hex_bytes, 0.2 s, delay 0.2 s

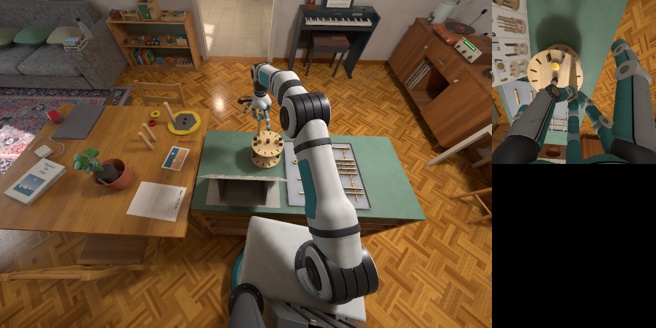R 75 694 706, 5 100 1, 72 -4 69, 2, tips 0 -10 147, 89 -29 145, 5 6 148, -6 7 147, -89 -29 145. Base. Camera 995, 0 86 51, 100 0 0

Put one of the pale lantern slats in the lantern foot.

8157F39877F8805801FFF8008008008008008008127F2803800800800800800800800800800
